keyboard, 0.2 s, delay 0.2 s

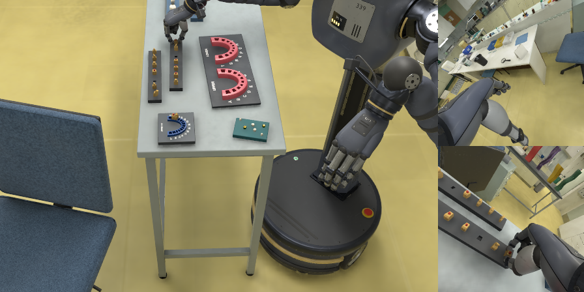R -119 1149 1509, 0 100 0, -100 0 -5, 1, tips 15 35 124, 19 58 125, 7 44 72, -10 40 64, -21 39 58. L 287 844 701, 0 100 0, 73 0 69, 96, tips 15 12 123, 21 -106 124, 4 -106 125, -13 -107 122, -28 -104 102. Base. Camera 1178, 2 75 66, 100 -3 0

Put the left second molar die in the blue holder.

R> r6 x1 thumb 0 -4 2 index -1 4 1 middle 0 0 -2 ring 0 0 -2 little 0 0 -1
